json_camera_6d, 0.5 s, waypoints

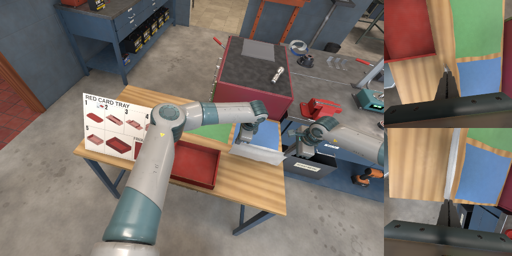R 461 124 861, -4 48 88, 26 -84 47, 2. L 229 66 885, -3 48 88, 26 -84 47, 2. Base. Camera 1650, 8 -62 -78
{"right": {"position": [0.461, 0.124, 0.861], "rotation": [-0.965, -0.244, 0.091, 0.258, -0.842, 0.474], "gripper": 0.002}, "left": {"position": [0.229, 0.066, 0.885], "rotation": [-0.965, -0.242, 0.097, 0.259, -0.842, 0.474], "gripper": 0.002}, "base": [0.000, 0.000, 0.000]}

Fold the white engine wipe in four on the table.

{"right": {"position": [0.453, 0.158, 0.860], "rotation": [-0.966, -0.241, 0.095, 0.259, -0.883, 0.391], "gripper": 0.001}, "left": {"position": [0.221, 0.098, 0.883], "rotation": [-0.965, -0.243, 0.095, 0.261, -0.880, 0.396], "gripper": 0.001}, "base": [0.000, 0.000, 0.000]}
